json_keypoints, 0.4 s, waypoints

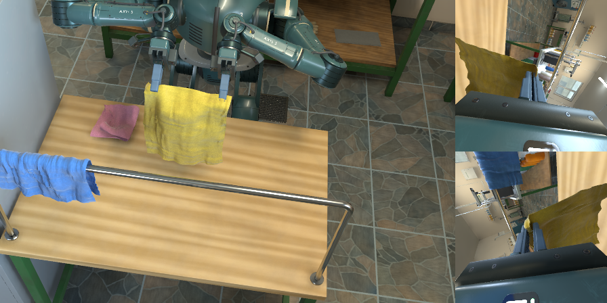R 492 -124 1177, 91 0 -42, -42 0 -91, 10. L 490 59 1172, 90 0 -43, 43 -2 90, 2. Base. Camera 1474 107 2210, -61 -1 -79, -11 99 7
{"right": {"points": [382.7, -124.1, 1227.5, 497.8, -123.7, 1190.3, 485.2, -123.8, 1163.3]}, "left": {"points": [381.3, 59.0, 1223.1, 494.6, 58.7, 1181.8, 485.2, 59.0, 1162.0]}, "base": [0.0, 0.0, 0.000]}

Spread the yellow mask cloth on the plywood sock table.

{"right": {"points": [411.2, -116.4, 1225.7, 525.5, -116.0, 1186.7, 514.6, -116.1, 1163.4]}, "left": {"points": [409.3, 66.0, 1222.1, 522.2, 65.7, 1180.1, 513.4, 66.0, 1161.6]}, "base": [0.0, 0.1, 0.000]}
